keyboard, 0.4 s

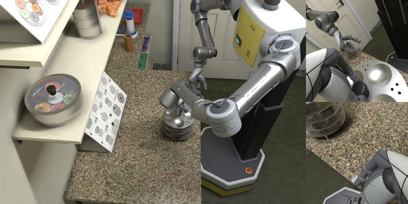R 260 1231 1111, 53 72 -44, -85 47 -25, 13, tips 15 30 134, 16 72 136, 7 47 80, -11 44 71. L 96 1110 857, -2 100 0, -45 0 -89, 15, tips 15 -29 133, 16 -71 135, 7 -48 68, -11 -46 60. Base. Camera 2141, -3 77 64, 100 4 0

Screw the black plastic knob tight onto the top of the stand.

R> x1 L> d1 w1 e39 x15 thumb 0 0 1
